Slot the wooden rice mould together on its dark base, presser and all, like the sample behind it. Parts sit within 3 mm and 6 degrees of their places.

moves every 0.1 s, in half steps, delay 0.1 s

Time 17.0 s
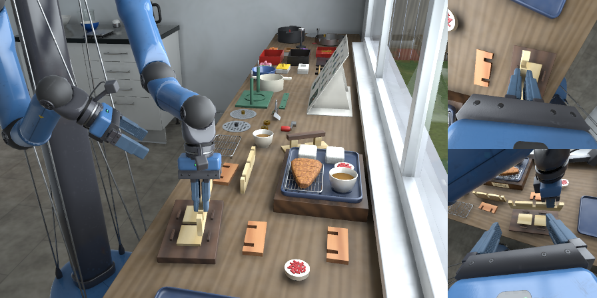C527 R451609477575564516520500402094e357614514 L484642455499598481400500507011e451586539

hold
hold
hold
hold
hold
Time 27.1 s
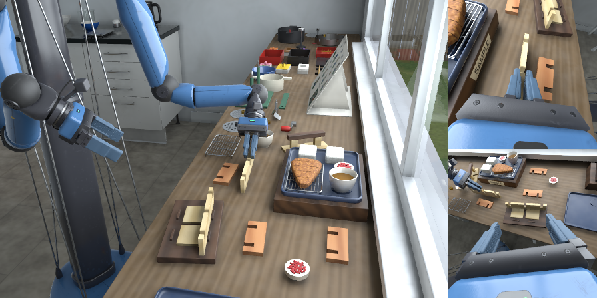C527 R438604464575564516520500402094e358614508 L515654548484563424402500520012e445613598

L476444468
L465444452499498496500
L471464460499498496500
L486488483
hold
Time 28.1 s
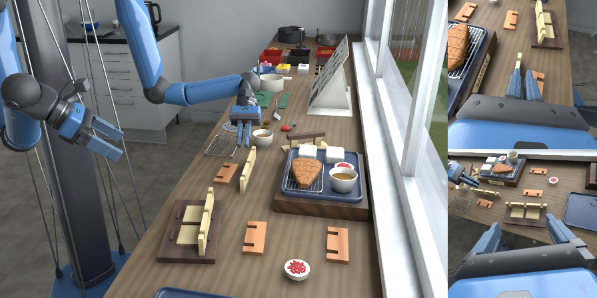C527 R438604464575564516520500402094e358614508 L512644545487563424402503519026e440614598

L527518556501504504500
L523522547
L515520526499500502500
L505518506
L501512496
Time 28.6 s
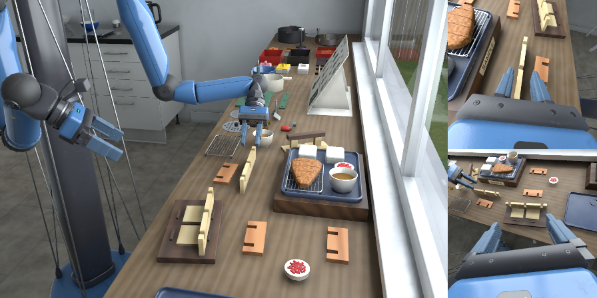C527 R438604464575564516520500402094e358614508 L517650555484562423402500521036e446612599

L499508496
hold
hold
L500500500
hold
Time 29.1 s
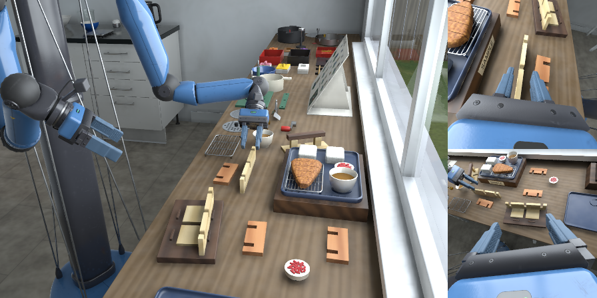C527 R438604464575564516520500402094e358614508 L517651554484563424402500521036e446612599

L499500498
L498508493502502501500
L497516489
L497526482
L496532478500500500470
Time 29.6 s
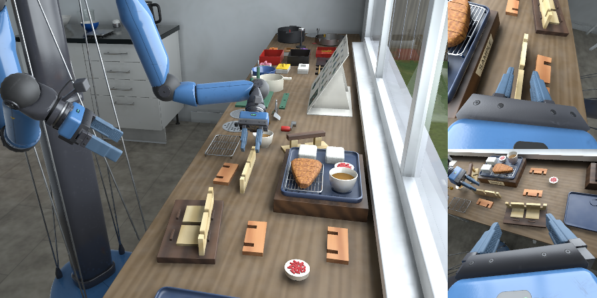C527 R438604464575564516520500402094e358614508 L516655552483563424402500522036e446612599

L495526482
L497516489
hold
hold
hold
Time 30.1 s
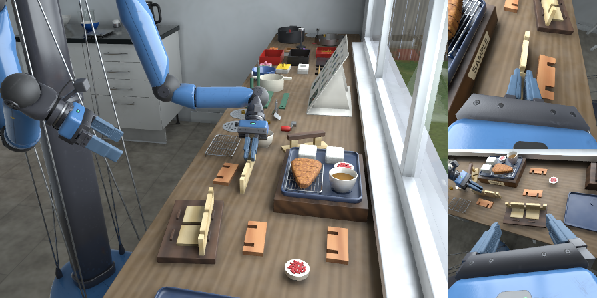C527 R438604464575564516520500402094e358614508 L516659549483563424402500522011e446612598

hold
L500500500
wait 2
L500490500
L500476500
L495460494
L488450484499500498500
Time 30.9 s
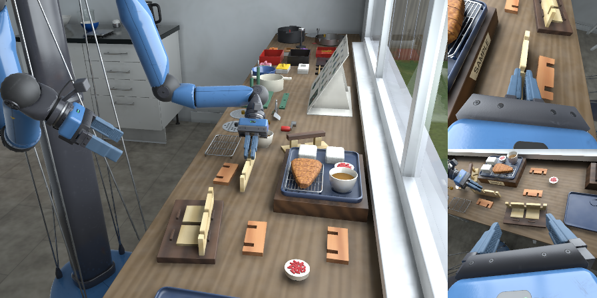C527 R438604464575564516520500402094e358614508 L516655549483563424402500521011e445612598

L476444468499498496500
L463444451499498496500
L451450433498496493500
L444458422498496493500
L442466417496496493500
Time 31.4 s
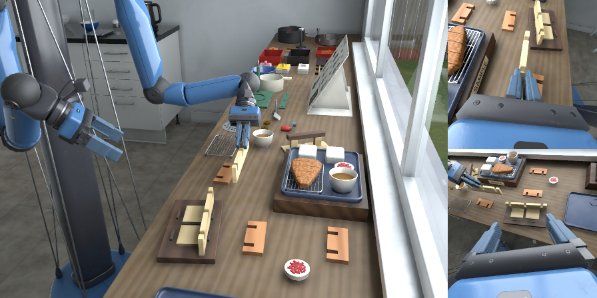C527 R438604464575564516520500402094e358614508 L506641536489564424402505519011e434614597

L440474415497496491500
L438484414499494491500
L439492412499494491500
L439498412497496491500
L437502412497496491500
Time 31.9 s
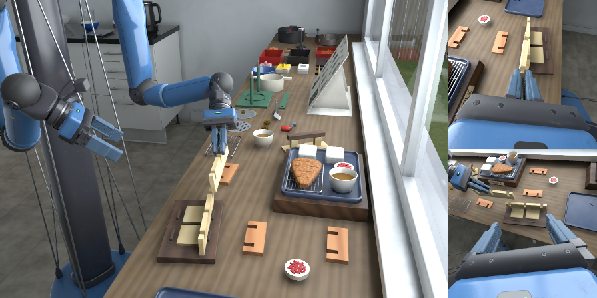C527 R438604464575564516520500402094e358614508 L489636512498564423402514514011e424615599

L439508412497494491500
L441514413499494491500
L440524415499496491500
L444532418499496491500
L452536431498496493500
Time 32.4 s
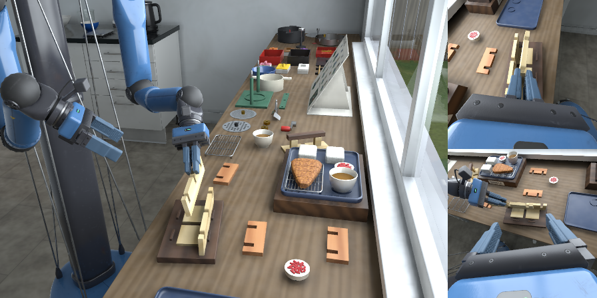C527 R438604464575564516520500402094e358614508 L472640488507562422403522509011e424615598

L461538444498496493500
L474536463
L487528479
L496520493
L500514500
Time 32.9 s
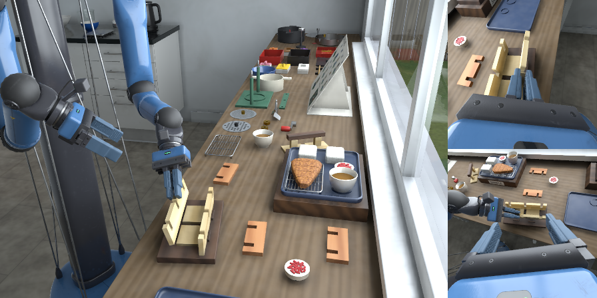C527 R438604464575564516520500402094e358614508 L464649476511561421404526507011e425615595

hold
hold
hold
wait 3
L500502500
L500506500
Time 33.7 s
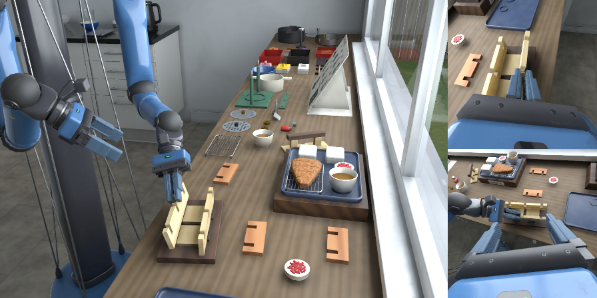C527 R438604464575564516520500402094e358614508 L464650476511561422404526507011e425615595

L500508500
L498508501
L498508501
L496508501
L498506501501502504500
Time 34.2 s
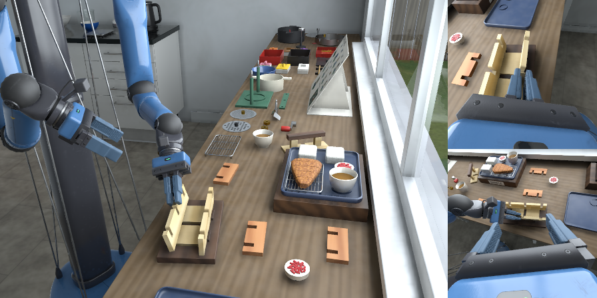C527 R438604464575564516520500402094e358614508 L464653476511561422404526507011e425615596

L499504502500502506500
L504502501501500511500
L506502500502500515500
L507500498501500517500
L507500498501500517500
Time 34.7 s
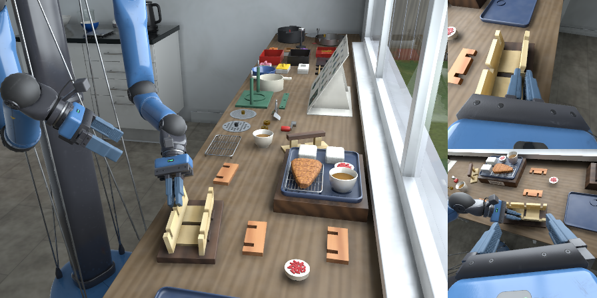C527 R438604464575564516520500402094e358614508 L465654477504563422402516508011e427615593

L508500500501500517500
L508500500501500517500
L508500500500500515500
L504504499500500508500
L502504501501500504500
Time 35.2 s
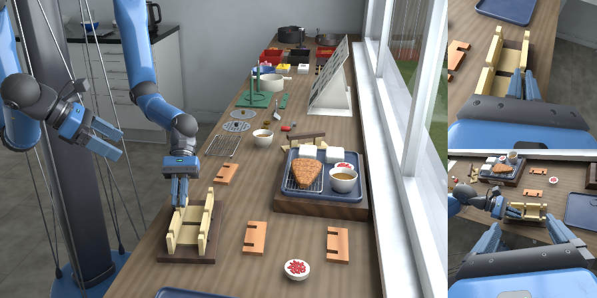C527 R438604464575564516520500402094e358614508 L467654476494563423400501508011e429614590

hold
hold
L500504500500500500524
hold
hold
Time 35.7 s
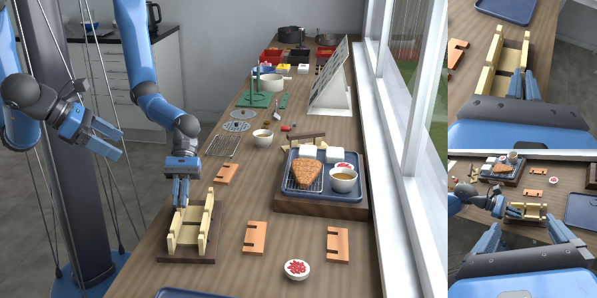C527 R438604464575564516520500402094e358614508 L467655476494563423400500508020e429614590

hold
hold
hold
L500496500
L500488500
L499480502
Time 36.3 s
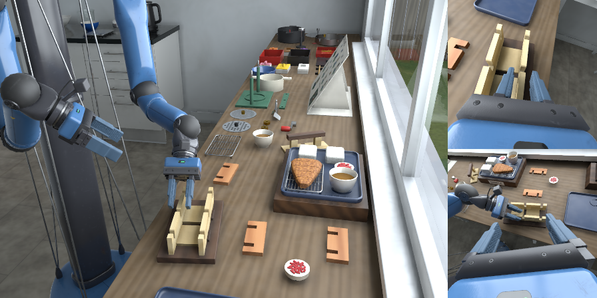C527 R438604464575564516520500402094e358614508 L467654476494563423400500508035e429614590

L502470507
L506462514500500500539
L513464533500502500500
L519472554500504500500
L528488573500506500500
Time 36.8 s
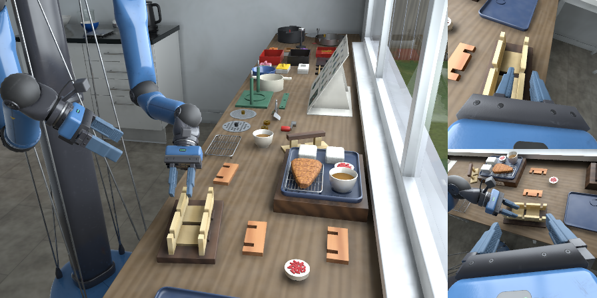C527 R438604464575564516520500402094e358614508 L469646482493563423400500509037e427615594

L534500588500506500500
L538508595500506500500
L540510596500508500500
L538510595500508500500
L537510597501506498500
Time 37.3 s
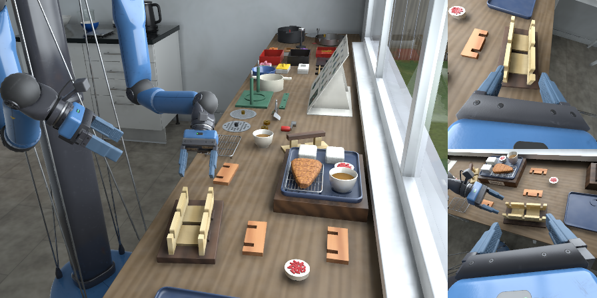C527 R438604464575564516520500402094e358614508 L479646507488563423401500515074e422615600

L539512598502506499500
L539512598502508501500
L540512596500508500500
L539512598500506500500
L539514598502506501500
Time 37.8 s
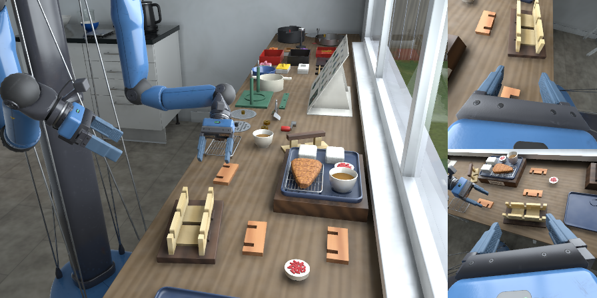C527 R438604464575564516520500402094e358614508 L490649534483563424402500521074e423615599

L540516596502508499500
L537522591502508499500
L535526584502506501500
L528528565502504501500
L518530545500504500500
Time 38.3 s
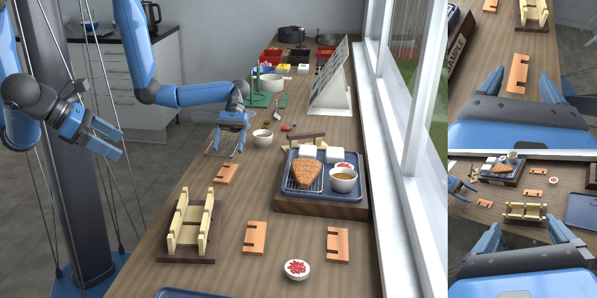C527 R438604464575564516520500402094e358614508 L500655558479563425404500527074e433615600

L508526521
L503520503
L501514496
L499510496
hold
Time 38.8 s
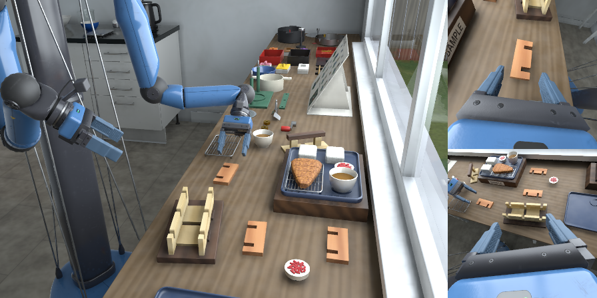C527 R438604464575564516520500402094e358614508 L501660562478563425404500529074e435614600

hold
hold
L498508493502502501500
L496516484
L496524478
L494530477500500500467
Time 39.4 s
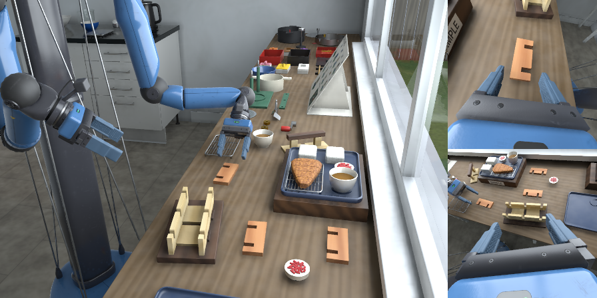C527 R438604464575564516520500402094e358614508 L501663559477563426404500529074e435614600

L495526482
L497516491
L499506496
hold
hold
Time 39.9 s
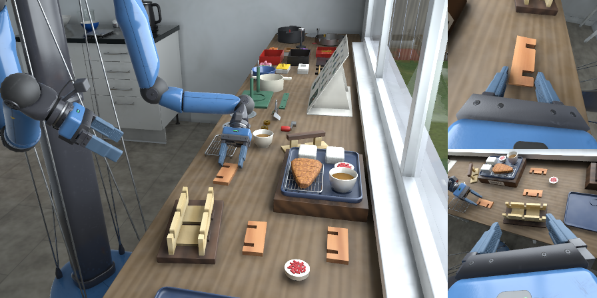C527 R438604464575564516520500402094e358614508 L500668556477563426404500529049e435614599

hold
hold
R503502505502500501460 L500490500
R505506510506500502460 L498480499
R508510515510498503460 L495466494497502497500
R511514520511498504500 L491452487494506494500
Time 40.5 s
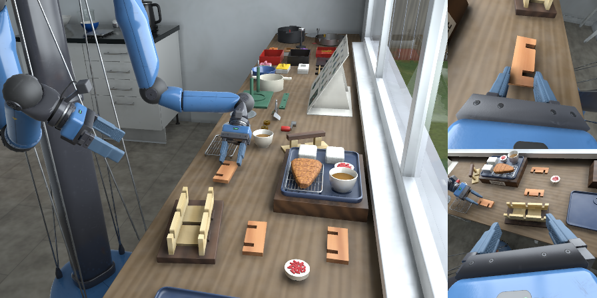C527 R440605466574564519521504402087e358614508 L500664555477563426405501530049e434614599

R516518524516498503460 L482442469489514488500
R518522529518496503463 L473438452482522482500
R518522531517496505500 L462442434474530475500
R518520531517496505500 L453448421468534469500
R520520531520496504500 L447452413466538469500
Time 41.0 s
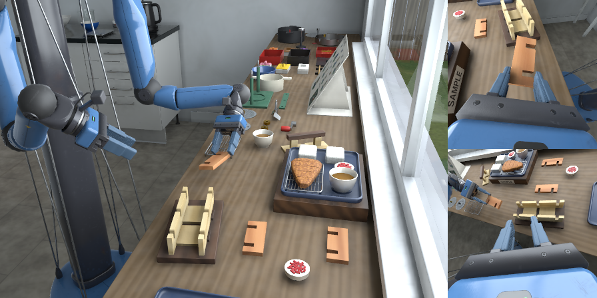C527 R445611474571563531523521405036e359614509 L491648541472554421416527548049e429615599

R518522531520498504500 L448456411464540466500
R518522531520498504500 L446460408463540464500
R518520531519496506500 L446462410462540466500
R520520531517496505500 L446462410462542466500
R518520529518498503500 L447464413465540464500
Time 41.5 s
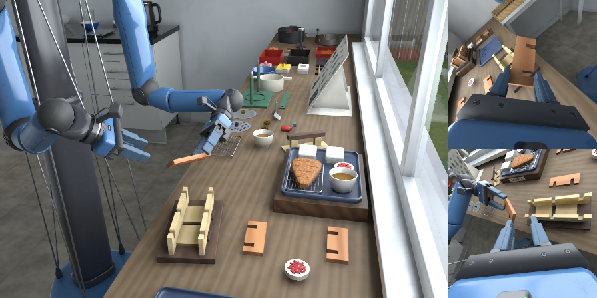C527 R450617482567559545525539411036e360614510 L476637516455538419454568558049e430615596

R517518526518498503500 L451468422468536467500
R512514522513498504500 L459472435473530473500
R510510516510498503500 L470480453481522482500
R505506510506498500500 L482488469489514488500
R503502505 L492494485494506494500
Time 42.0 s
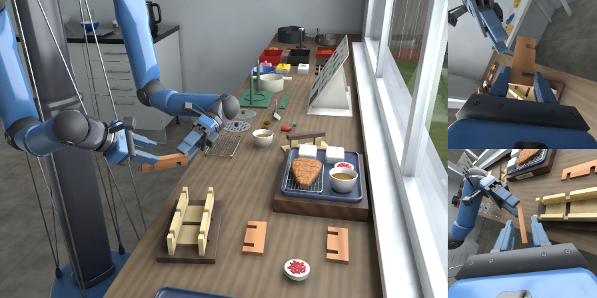C527 R453621488565555553525550417036e361614510 L466631500443532425485586549049e435614591

hold
hold
hold
R506504506
R513512512
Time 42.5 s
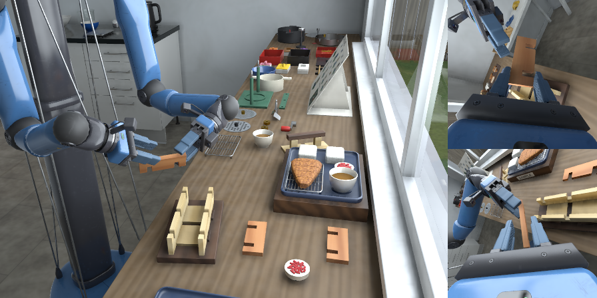C527 R454621488565555553526550417036e361614510 L465630499442532425486587548049e435614591

R519518518
R525520522500500500471
R519516518
R511510512
R505504504
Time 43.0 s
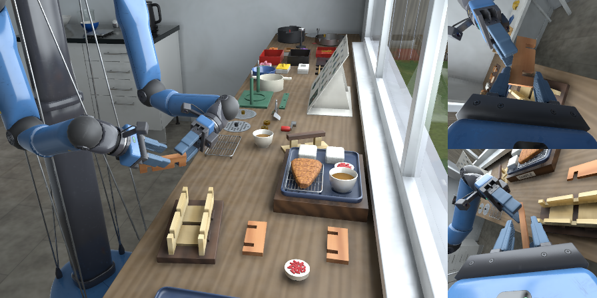C527 R459626493565555553526550417026e361614511 L465631500443532425486587548049e435614591

hold
R500500500
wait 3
L500500500500500500524
hold
hold
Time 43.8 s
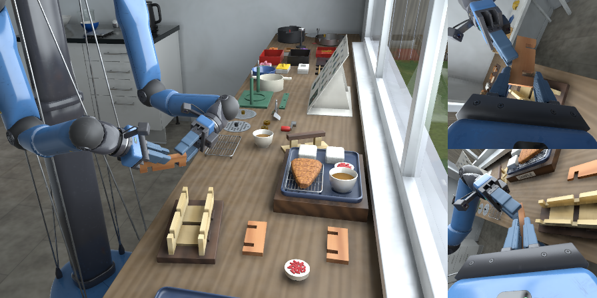C527 R459626493565555553526550417011e361614511 L465631499443532425486587548051e435614591

hold
hold
hold
R498498499 L503498505
R497496497 L509494513
R499496489496502501500 L514490521
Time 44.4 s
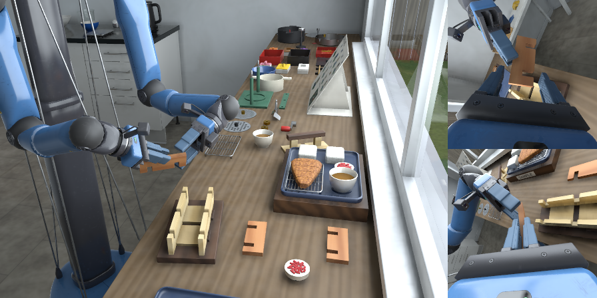C527 R459626493565555553526550417011e361614511 L466630500443532425486587548073e435614591

R508500480488508498500 L519488527
R523510467478514497500 L521488527
R541520456468522496500 L516490524
R554528447462528495500 L510494516
R561534445456532495500
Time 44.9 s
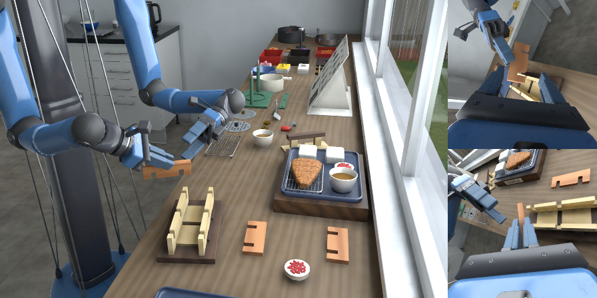C527 R466629484571562532515532406011e362614512 L471628507443532425486587548073e436614592

R558536449457530495500
R546534458466524496500
R532530470476518497500 L500498500
R517524484486510498500
R506518494494504498500
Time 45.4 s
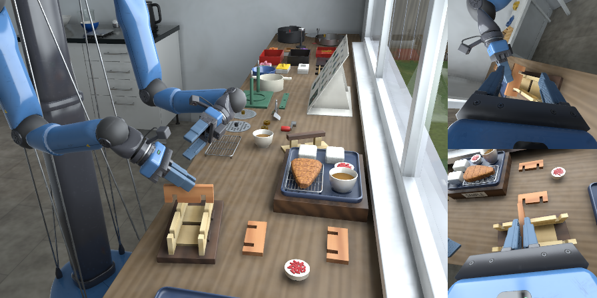C527 R478638473577564496494502400011e364614513 L471627507443532425486587548073e436614592

R501512498
R500506500
hold
hold
hold
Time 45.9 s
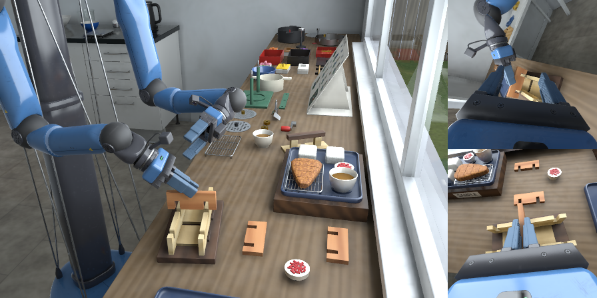C527 R479641472577564495493500400011e364614513 L471627507443532425486587548073e436614592

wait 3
R500500500
R498504499
R499508498
R499510498
R500510500
R499510502
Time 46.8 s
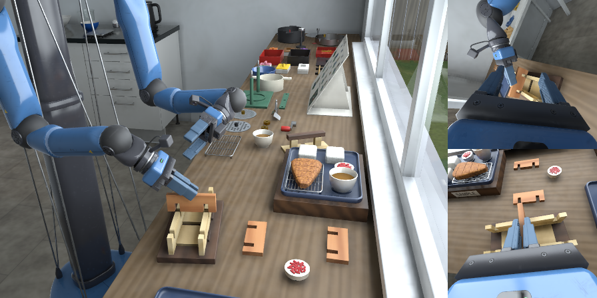C527 R478643472577564495493500400011e363614513 L471627507443532425486587548073e436614592

R499510502
R500510500
R500510500
R500510500
R498512499
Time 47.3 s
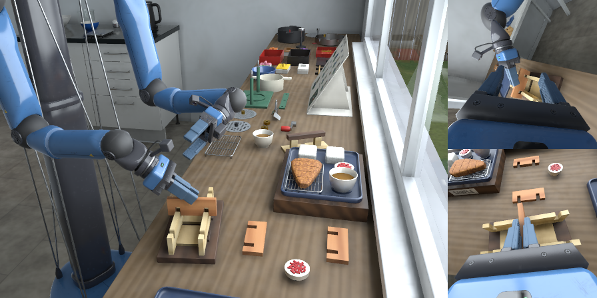C527 R479646472577564495493500400011e363614513 L471627507443532425486587548073e436614592

R498512501
R499510502
R500510500
R500510500
R500510500
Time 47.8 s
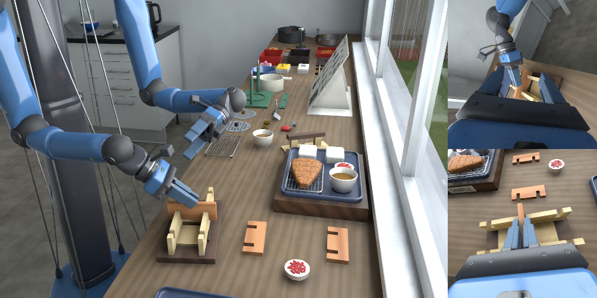C527 R478649472577564495493500400011e363614513 L471627507443532425486587548073e436614592

R499510502
R500510500
R500510500
R500510500
R500510500
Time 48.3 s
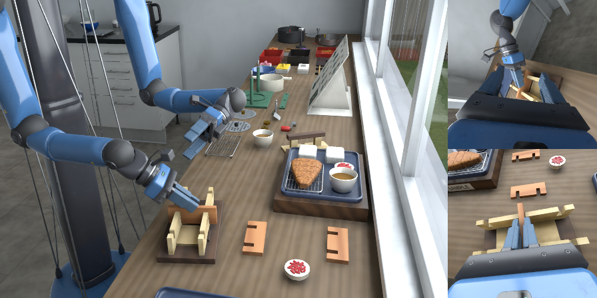C527 R479652472577564495493500400011e363614513 L471627507443532425486587548073e436614592

R500510500
R500510500
R498510499
R498506501
hold
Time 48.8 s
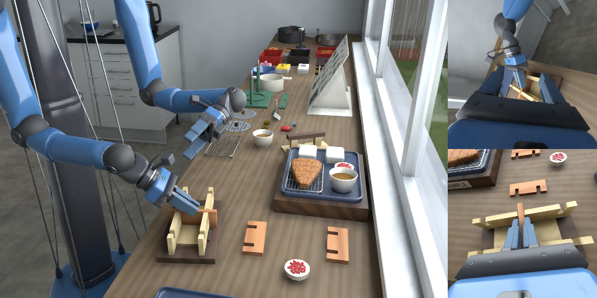C527 R479654472577564495493500400011e363614513 L471627507443532425486587548073e436614592

R499504502
hold
hold
R500500500500500500500
hold
L500500500
hold
R500500500500500500524
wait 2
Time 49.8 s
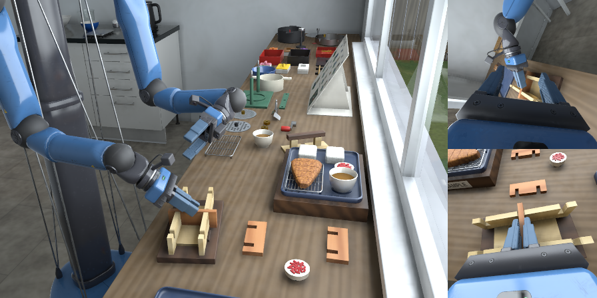C527 R479654472577564495493500400016e363614513 L471627507443532425486587548073e436614592

hold
hold
hold
R500496500 L500500500501498502500
R499486502 L504504501505494506500
R498474501 L508508500510486507500
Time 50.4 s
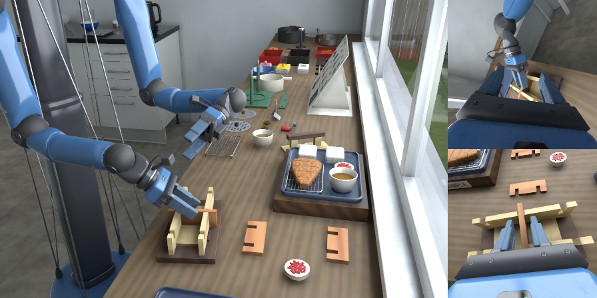C527 R479654472577564495493500400035e363614513 L471628507443532424484586548073e436614592

R498464501 L515514500515476513500
R500458500 L520518502520466517500
R500462500 L524522503525460520500
R500474500 L527526502528456525500
L529528502530454526500
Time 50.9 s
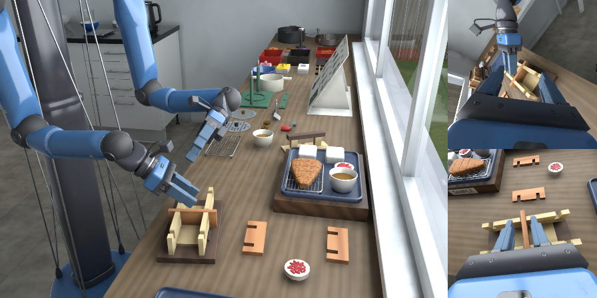C527 R478644472577564495493500400035e363614513 L477633507461540417457572555073e430615596

R501496498 L526528504528456523500
L522524505525460520500
R500500500 L517520505520468517500
L513512504513478512500
L508506502508486507500
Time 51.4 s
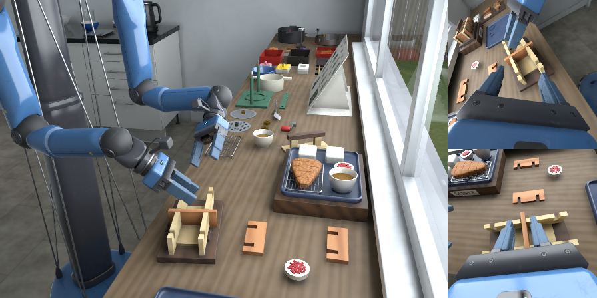C527 R478644472577564495493500400035e363614513 L483639509482553417426548547073e425615598

L504502501
hold
L500500500
hold
B501501499
B506506493
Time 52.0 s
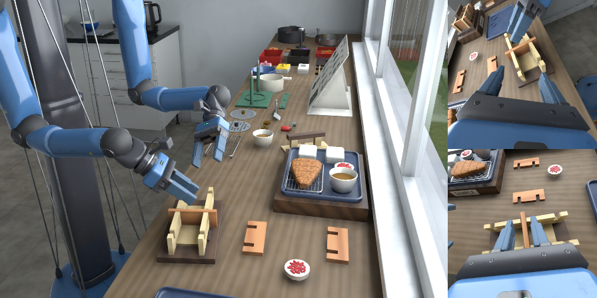C527 R478644472577564495493500400035e363614513 L484640509484555418423545545073e425615598

B513513483
B521521474
B527527467
B532531461
B535533457
